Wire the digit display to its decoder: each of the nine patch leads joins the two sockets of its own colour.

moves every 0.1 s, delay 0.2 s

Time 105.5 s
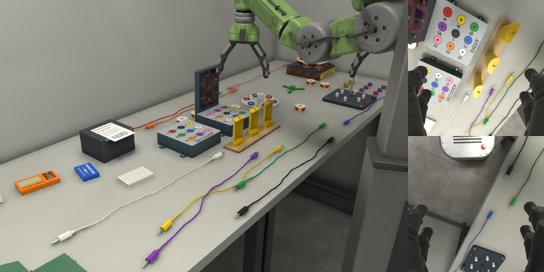C526 R632583538500600500403500526126t518426647i518574647m482574647r482426647e663544472 L529584546500600500597500474126t518574647i518426647m482426647r482574647e570549486

R501499499 L501499499
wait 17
L500501498t500499500i500501500m500501500r500499500
Rt500506500i500494500m500494500r500506500 L500508498501497501500t500494500i500506500m500506500r500494500
Rt500512500i500489500m500489500r500511500 L501516499502495501500t500488500i500512500m500512500r500488500
R502501500500499500500t500511500i500489500m500489500r500511500 L502523502502496501500t500489500i500512500m500512500r500488500
R504501503499498500500t500509499i500490499m500490499r500510499 L503526505502500502500t500491500i500511500m500511500r500489500
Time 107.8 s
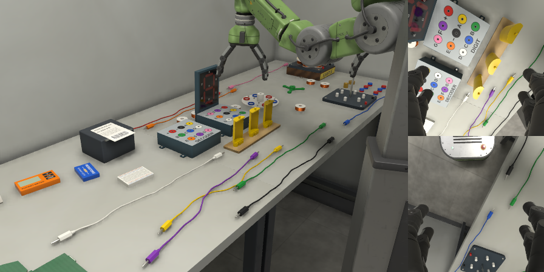C526 R632583538500600500403500526119t518432647i518568647m482568647r482432647e663544472 L529587546499600501597501478119t518568647i518432647m482432647r482568647e570553486

R508502508498496499500t500506500i500489500m500489500r500511500e498501510 L507523511502509501500t500494500i500511500m500511500r500489500e502515499
R511504512497493498500t500505500i500489500m500489500r500511500e499501507 L512516516501519500500t500495500i500511500m500511500r500489500e500509505
R514505516496491498500t500506500i500488500m500488500r500512500 L516510521500529500500t500495500i500511500m500511500r500489500
R517506519495490497500t500507500i500489498m500489498r500511498 L518505525499536500500t500493499i500511497m500511497r500489497
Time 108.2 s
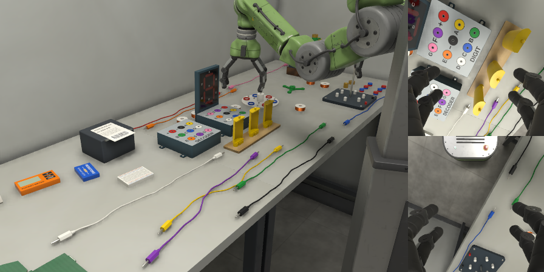C526 R634584540501600498402502521098t518442647i518556647m482556647r482444647e663544474 L531596549498600503595503470097t518558647i518445647m482445647r482555647e571560486

R518505520496489497500t500508500i500489494m500489494r500511494 L519503526499539499500t500492500i500511493m500511493r500489493
R518506520496489497500t500508500i500488488m500488488r500512488 L519503525500540498500t500491499i500512487m500512487r500488487
R518505519496489497500t500508498i500488486m500488486r500512486 L518502524500540498500t500491498i500512487m500512487r500488487
R518505519496488497500t500509494i500489490m500489490r500511490 L517501523500539499500t500491494i500511491m500511491r500489491
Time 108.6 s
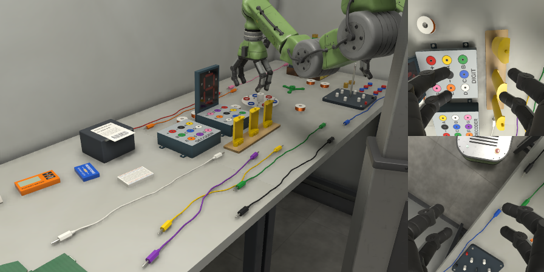C526 R641587549506599491400506505075t518450647i518541643m482541643r482459643e663541482 L539599561500600502566501425074t518549647i518460642m482460642r482540642e570560492

R518504520495488497500t500509491i500490495m500490495r500510495 L516499523500539498500t500491491i500511496m500511496r500489496
R518503520495488497500t500510487i500490498m500490498r500510498 L516499523500539497500t500489487i500510499m500510499r500490499
R519503519495487497500t500511489i500488499m500488499r500512499 L515499524501540497500t500489490i500511499m500511499r500489499e498487522
R519503518495487497500t500509494i500488500m500488500r500512500e500494512 L514499523501540497500t500492493i500511499m500511499r500489499e498484522
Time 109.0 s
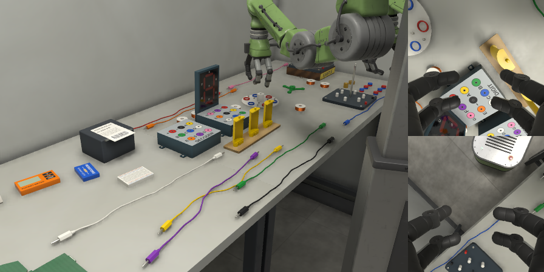C526 R649590558512598484401510487049t518462639i518527631m482527631r482473631e662537492 L546600571504600499512499401047t518537639i518474631m482474631r482526631e569556500

R518501517496487497500t500507498i500495500m500495500r500505500e499495522 L513496522500539497500t500493498i500506500m500506500r500494500e499490511
R518500515495487497500t500507499i500495500m500495500r500505500e499496522 L512495520499539497500t500493499i500505500m500505500r500496500e498484526
R517498514495488497500t500510500i500498500m500498500r500502500e500499512 L510494520498540497500t500490500i500502500m500502500r500498500e498478529
R517497513495488496500t500504499i500499499m500499499r500501499 L509492520498540497500t500497499i500504498m500504498r500496498
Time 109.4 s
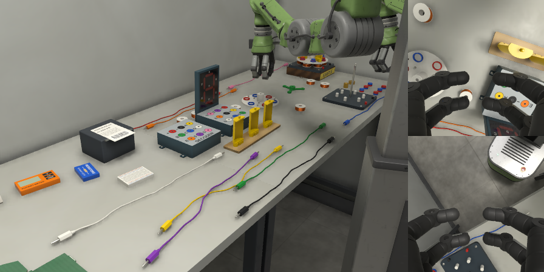C526 R657591566520596479407513466027t518474631i518516631m482516631r482484631e662533502 L552600582507600496454499411025t518526631i518484631m482484631r482516631e569550509

R517497512495487496500t500507496i500488494m500488494r500512494 L509492518497539497500t500490495i500516491m500516491r500483491
R516495511495487497500t500502500i500499500m500499500r500501500e499494516 L508491518497539498500t500497500i500500501m500500501r500500501
R516495509495487497500t500505501e499499514 L508490518496539498500t500496501i500496502m500496502r500504502
R515493508495487497500t500505499i500497499m500497499r500503499e499495512 L508488517496539499500t500499503e505481529
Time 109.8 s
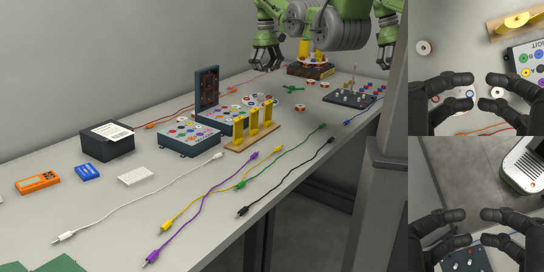C526 R665590573530592476417513446010t518483629i518509628m482509628r482491628e662529512 L556597591505599485409499460004t518515628i518494626m482493627r482507627e569538524

R515491506495487496500t500503500i500503501m500503501r500497501e499494510 L507486516496540500500e507489527
R515491504495488496500t500501501e499496508 L507486515495540501500
R514489503495488497500e500496507 L508484515494539501500
R514488503495487497500e500496505 L508483515495539502500
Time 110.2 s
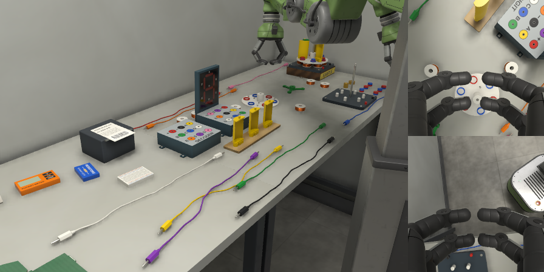C526 R672587576540588475429512430009t518486630i518512630m482512630r482488630e662528515 L559592599494597478402498518012t518514631i518486630m482486630r482514630e572530536

R514489501494487497500e500498504 L508484514495539503500
R513488500494487496500 L508483513495539504500
R513487500495487496500 L509482512496539505500
R512487499495488497500e500502499 L509482512497539506500
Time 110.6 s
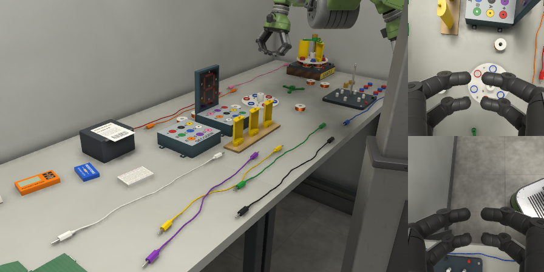C526 R678582578548584476445508417012t518486631i518514630m482514630r482486630e662526516 L561585606476595478429499570012t518514631i518486630m482486630r482514630e578519542

R512486497495488497500 L509481511497538507500
R511487497495488497500 L510482510497536507500
R510488498495489497500e500503498 L509483508498533506500
R509489498496491497500 L508486507498528505500
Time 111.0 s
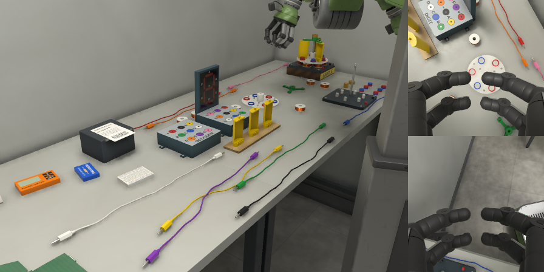C526 R683577578555581479459504409012t518486631i518514630m482514630r482486630e662526515 L564578612460591490472498596012t518514631i518486630m482486630r482514630e583519541

L505492504499516503500
R502497498 L502496500500505502500
hold
R501500498500500500500 L500499499500500500500
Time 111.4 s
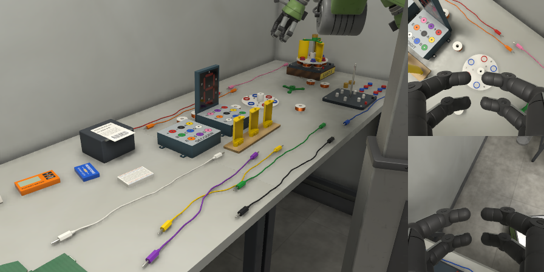C526 R685573578560578481469500405012t518486631i518514630m482514630r482486630e662526513 L567573615453588502505500600012t518514631i518486630m482486630r482514630e587520536

R501500498
hold
R501499498500500500500 L501499497
B498497500
B495489500
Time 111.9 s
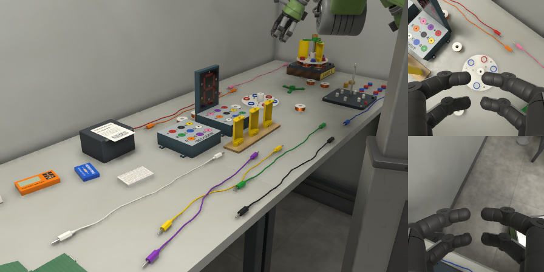C526 R686573578560578481469500405012t518486631i518514630m482514630r482486630e662526513 L567574615453588502505500600012t518514631i518486630m482486630r482514630e587520536

B492482500
B492483500
B496492501
B503498506
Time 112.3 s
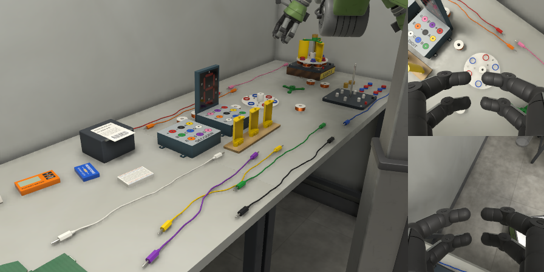C526 R688573576560578481469500405012t518486631i518514630m482514630r482486630e666526510 L569574613453588502505500600012t518514631i518486630m482486630r482514630e591520533

B509500514
B514498524
B519497532
R502499499 B523496540
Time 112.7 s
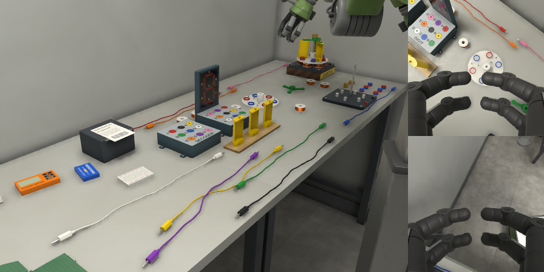C526 R688573577560578483472500404012t518486631i518514630m482514630r482486630e666526514 L568573610453588501502500600012t518514631i518486630m482486630r482514630e590520534

B527495547
B531494553
B535494559
B538495565
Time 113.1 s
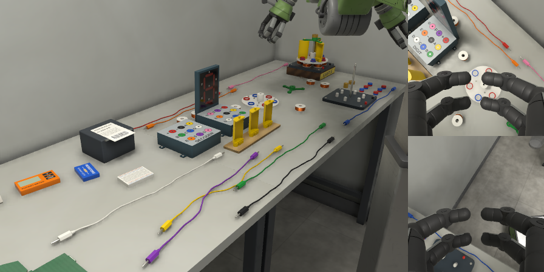C526 R676573592562578489483500402012t518486631i518514630m482514630r482486630e662526524 L553574612453588496491500600012t518514631i518486630m482486630r482514630e584520537

B541495571
B543494575
B545494578
B547494580
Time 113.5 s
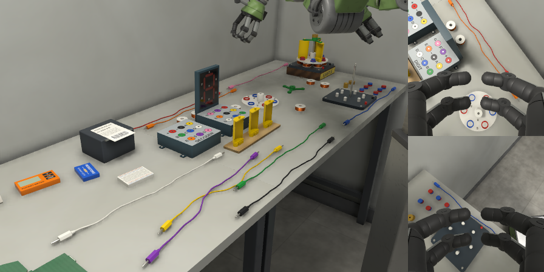C526 R647573616563578503505500400012t518486631i518514630m482514630r482486630e646526551 L523574609455588485469500595012t518514631i518486630m482486630r482514630e567520543

B547493582
B547493582
B547494581
B547494580
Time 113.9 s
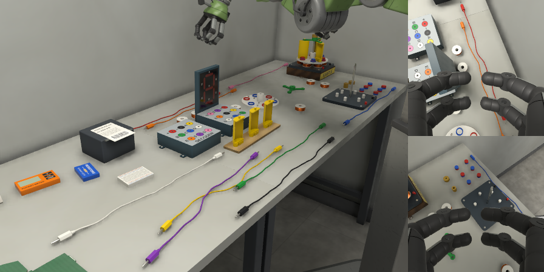C526 R615573633561578516526500403012t518486631i518514630m482514630r482486630e630526566 L495573599459588476450500586012t518514631i518486630m482486630r482514630e555520544

B546493579
B543494575
R502499498 B541494571
B538494566
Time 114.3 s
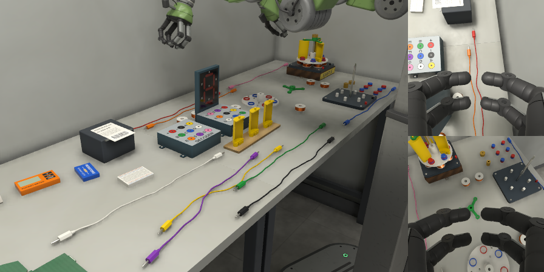C526 R574573643555578531549500413012t518486631i518514630m482514630r482486630e606526582 L466574582466588467430500572012t518514631i518486630m482486630r482514630e538520543

B535494560
B531495554
B527496548
B523496540
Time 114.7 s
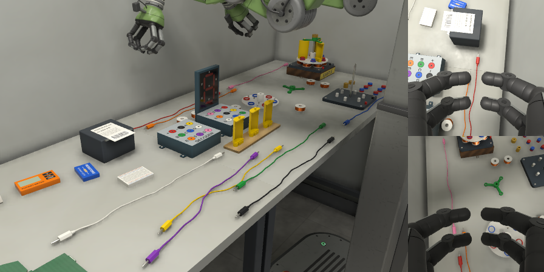C526 R540573644548578541565500424012t518486631i518514630m482514630r482486630e583526591 L446574562474588461417500556012t518514631i518486630m482486630r482514630e524520538

B519497532
B514497524
B509498516
B504499507
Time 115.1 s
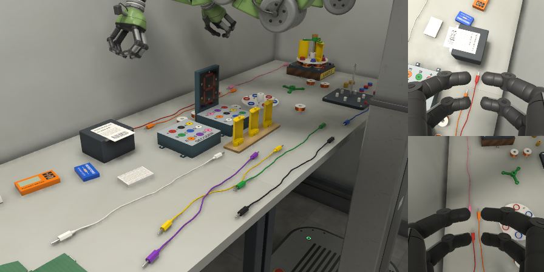C526 R516573641542578547575500434012t518486631i518514630m482514630r482486630e566526594 L435574547479588458410500544012t518514631i518486630m482486630r482514630e515520533

hold
hold
hold
hold
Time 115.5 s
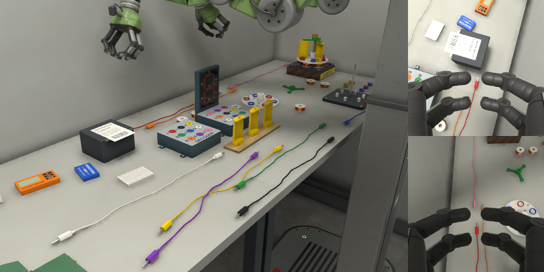C526 R513573640541578548576500435012t518486631i518514630m482514630r482486630e565526594 L434574545480588457410500543012t518514631i518486630m482486630r482514630e515520533

hold
R501501501 L501501501
R502505500e498506501 L502505500e498506501
R503512499e499514501 L503512499e498514501
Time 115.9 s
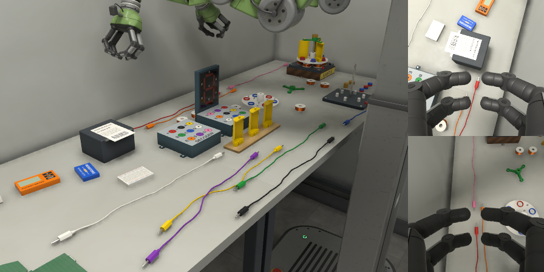C526 R514573640541578548576500435012t518486631i518514630m482514630r482486630e564526594 L434574544480588457410500543012t518514631i518486630m482486630r482514630e515520533

R503520499e498521501 L503519499e498520501
R502525500e498524501 L502524500e498523501
R501526501e498525501 L501526500e498524502
R502523501e498524501 L501524500e498523501
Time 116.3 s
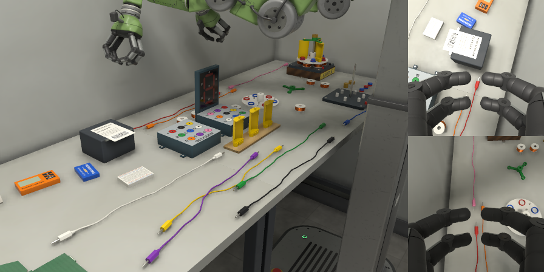C526 R514580640541578548576500435012t518486631i518514630m482514630r482486630e564535594 L434581544480588457410500543012t518514631i518486630m482486630r482514630e515528533

R502521500e499522501 L502520500e498522501
R502521500e498521501 L503519500e498522501
R502520500e498521501 L503520500e498521501
R502518500e498520501 L502518500e498520502
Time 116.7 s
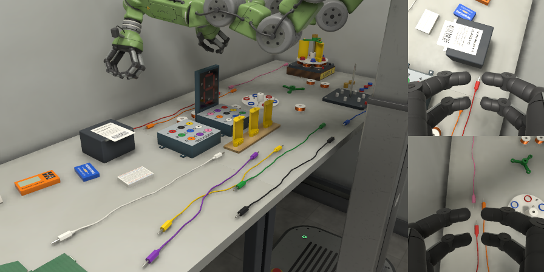C526 R514590640541578548576500435012t518486631i518514630m482514630r482486630e564542594 L434590544480588457410500543012t518514631i518486630m482486630r482514630e515536533

R502514500e499517501 L501513500e498517502
R502506500e499509501 L501506500e498509501
hold
hold
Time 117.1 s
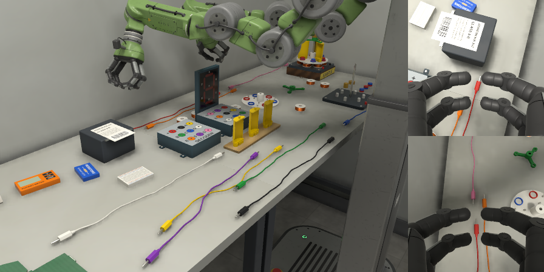C526 R514598640541578548576500435012t518486631i518514630m482514630r482486630e564551594 L434599544480588457410500543012t518514631i518486630m482486630r482514630e515545533

hold
L502499500
Lm500509503r500491503
Lm500511503r500489503
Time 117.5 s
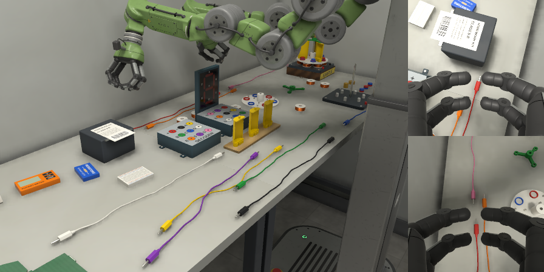C526 R514598640541578548576500435012t518486631i518514630m482514630r482486630e564551594 L434599544480588457410500543012t518514631i518486630m482486630r482514630e515545533

Lm500509503r500491503
Lm500502505r500498505
Lm500498505r500502505
Lm500497506r500503506
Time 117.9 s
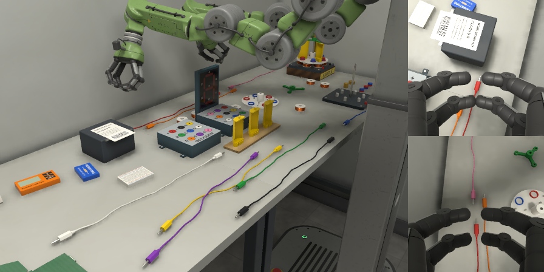C526 R514598640541578548576500435012t518486631i518514630m482514630r482486630e564551594 L434599544480588457410500543012t518514631i518486630m482493634r482507634e515545533

Lm500496506r500504506
Lm500495505r500505505
Lm500494505r500506505
hold
hold
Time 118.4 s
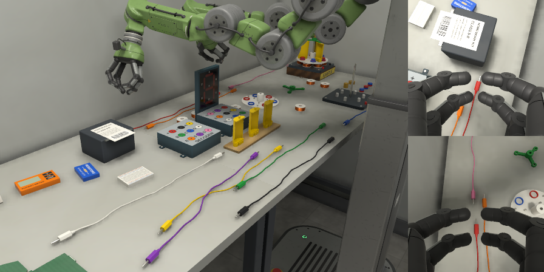C526 R514598640541578548576500435012t518486631i518514630m482514630r482486630e564551594 L434599544480588457410500543012t518514631i518486630m482488643r482512643e515545533

hold
hold
L503498500
L504498500
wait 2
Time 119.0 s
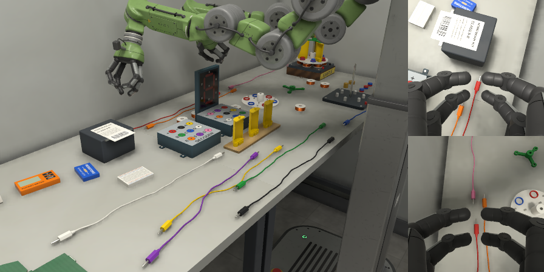C526 R514598640541578548576500435012t518486631i518514630m482514630r482486630e564551594 L434598544480588457410500543012t518514631i518486630m482484646r482516647e515545533

hold
Rm500489503r500511503
hold
Rm500491503r500509503
Rm500499505r500501505
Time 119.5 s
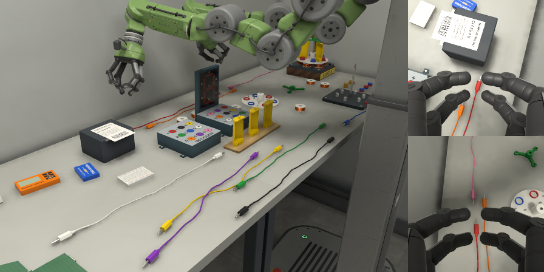C526 R514598640541578548576500435012t518486631i518514630m482507633r482493633e564551594 L435598544480588457410500543012t518514631i518486630m482484646r482516647e515545533

Rm500502505r500498505
Rm500503506r500497506
Rm500505506r500495506
Rm500506505r500494505
Rm500506505r500494505
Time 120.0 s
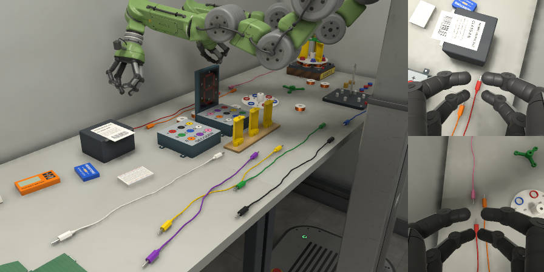C526 R514598640541578548576500435011t518486631i518514630m482509641r482491641e564551594 L435598544480588457410500543012t518514631i518486630m482484646r482516647e515545533

hold
hold
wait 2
R504499500
R504498500
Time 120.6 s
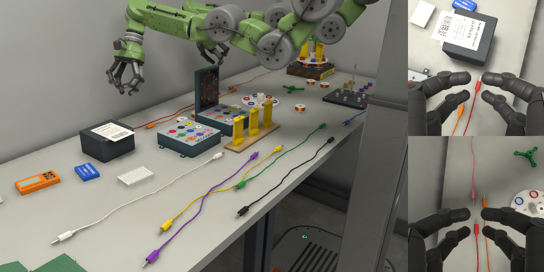C526 R514598640541578548576500435012t518486631i518514630m482516647r482484647e564551594 L435598544480588457410500543012t518514631i518486630m482484646r482516647e515545533

hold
hold
hold
R502516501e498501501 L500499502e497504503
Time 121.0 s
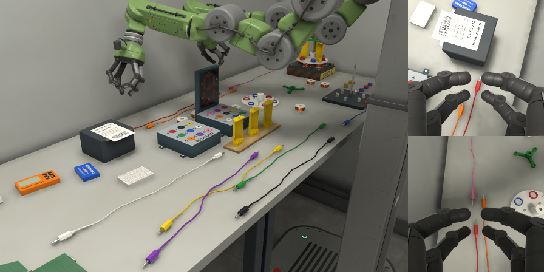C526 R514598640541578548576500435012t518486631i518514630m482516647r482484647e565551594 L435598544480588457410500543012t518514631i518486630m482484646r482516647e515545533

R502531503e498502501 L500500504e495505504
R502535503e498503502 L500500505e496504504
R501530502e498503501 L500499504500501500500e497504503
R502518501
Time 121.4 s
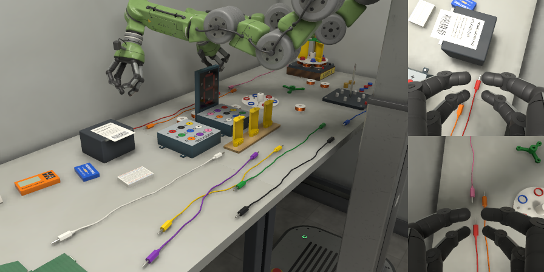C526 R514607641541578548576500435012t518486631i518514630m482516647r482484647e565552594 L434599545480588457410500543012t518514631i518486630m482484646r482516647e514546534

hold
R502499499
Re500530500
R502499500500501500500
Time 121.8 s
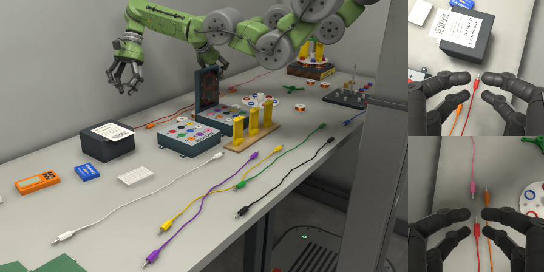C526 R514613641541578548576500435012t518486631i518514630m482516647r482484647e564553595 L434599546480588458410500543012t518514631i518486630m482484646r482516647e514547534

hold
R501502500500500500500
R500508498
R498516497
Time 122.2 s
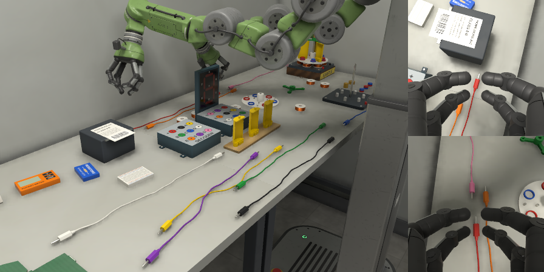C526 R514614641541578548576500435012t518486631i518514630m482516647r482484647e563553595 L434599546480588458410500543012t518514631i518486630m482484646r482516647e514547534

R497524495
R497528495
R497526495 L501499500
R498521496
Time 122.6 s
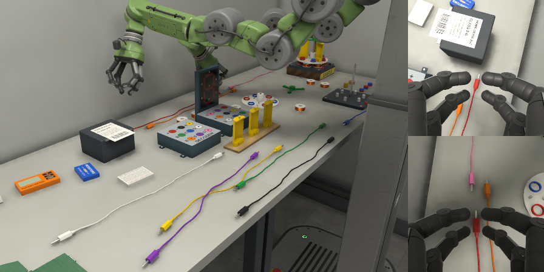C526 R512623639542577548576500435012t518486631i518514630m482516647r482484647e561557594 L434599546480588458410500543012t518514631i518486630m482484646r482516647e514547534

R499516497
R501511498
hold
R502500500
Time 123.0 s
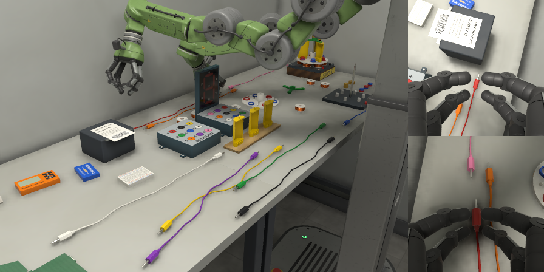C526 R511631638541577548576500435012t518486631i518514630m482516647r482484647e558560594 L434599546480588458410500543012t518514631i518486630m482484646r482516647e514547534

hold
hold
R502500500
R503501499
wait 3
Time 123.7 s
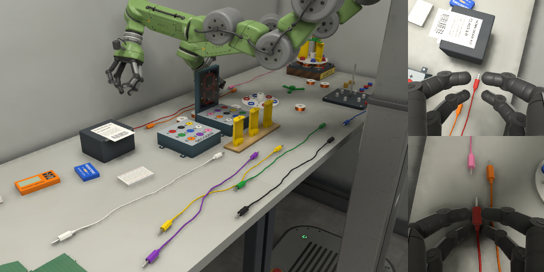C526 R511632638541578548576500435012t518486631i518514630m482516647r482484647e558561594 L434599546480588458410500543012t518514631i518486630m482484646r482516647e514547534

Rm500480491r500519492
Rm500478490r500522490
hold
hold
hold
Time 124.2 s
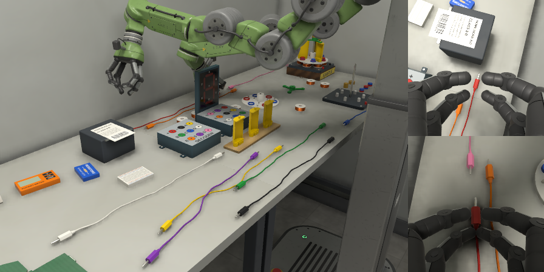C526 R511632638541578548576500435011t518487631i518514630m482506643r482493643e559561594 L434599546480588458410500543012t518514631i518486630m482484646r482516647e514547534

hold
hold
R502499500
hold
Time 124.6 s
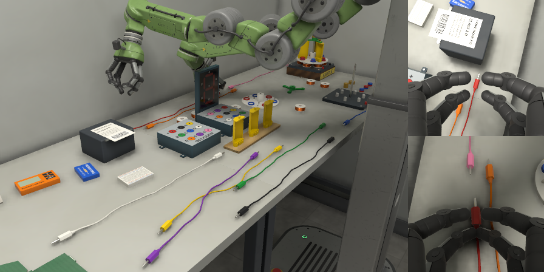C526 R511632638541578548576500435012t518486631i518514630m482506643r482494643e559561594 L434599546480588458410500543012t518514631i518486630m482484646r482516647e514547534

hold
hold
hold
R503491500499500501500e506509500
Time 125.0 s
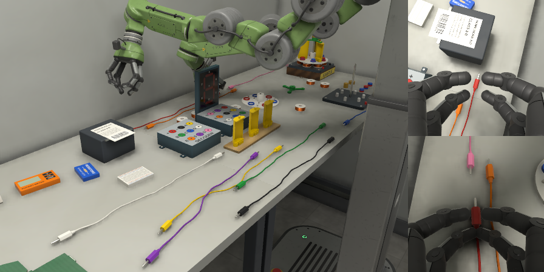C526 R511632638541578548576500435012t518486631i518514630m482506643r482494643e558561594 L434599546480588458410500543012t518514631i518486630m482484646r482516647e514547534

R503482500498500502500e507509501 L502499500500500501500
R502473500497500503500e504503501 L502500500497502503500e502512503
R501465499495500504500e502499502 L501502500493504505500e504519506
R501462497494500505500e503498503 L501505500490505506500e506522507
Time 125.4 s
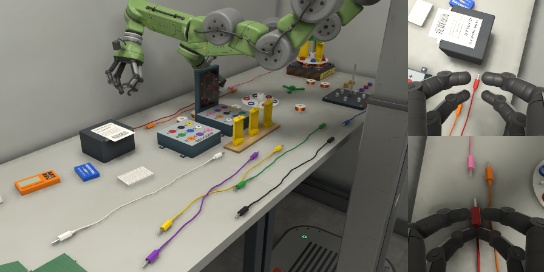C526 R511627638540579546576500435012t518486631i518514630m482506643r482494643e562563594 L434599546479588457410500544012t518514631i518486630m482484646r482516647e515549534

R500460497494500506500 L501504501489506507500
R499460497493500505500 L501507501488506508500
R499463497493500505500 L501506500488506508500
R500476498496500503500 L501503500493504505500
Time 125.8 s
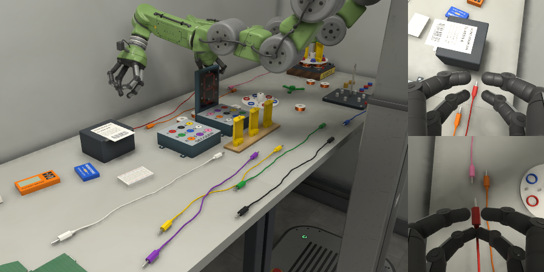C526 R510611636532586539576501435012t518486631i518514630m482506643r482494643e566560595 L433601546467578447414498551012t518514631i518486630m482484646r482516647e519558537

hold
hold
hold
hold
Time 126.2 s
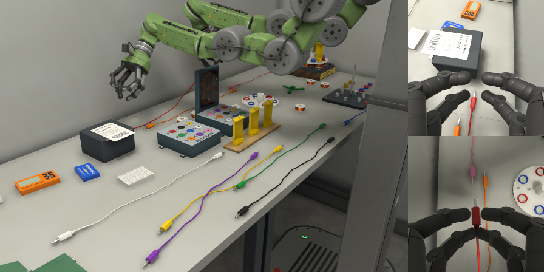C526 R509603635529589535576500435012t518486631i518514630m482506643r482494643e566556596 L433602546460571442416498555012t518514631i518486630m482484646r482516647e521560537

L502499500
B500499500
B499493500
B499481500
